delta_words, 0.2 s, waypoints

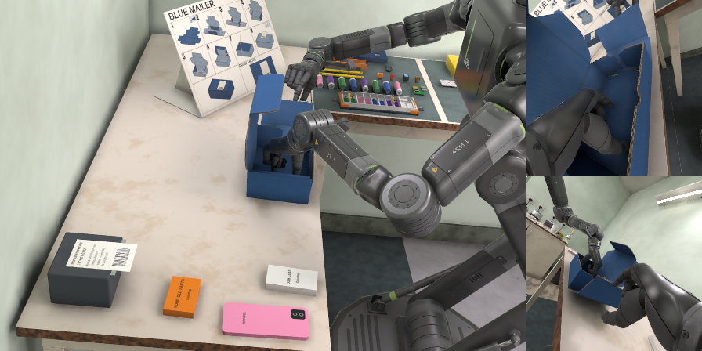R 166 787 1577, -27 71 -65, -28 -70 -65, 35, tips 15 13 125, 15 81 125, 6 44 74, -10 41 65, -22 39 59. L 127 858 1313, 0 100 0, 51 0 -86, 51, tips 14 -2 124, 14 -91 126, 6 -44 73, -10 -40 65, -21 -40 58. Base. Camera 1694, 5 55 83, 100 -9 0

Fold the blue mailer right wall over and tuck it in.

R left 3 down 10 near 23 ccw 1 tipright 1 close 1t500501500i500500500m500500500r500500500l501500499 L right 4 down 18 near 4 tipnear 1 tipright 1 open 4t501502500i501497500m500500499r500500499l500500500 B500500500
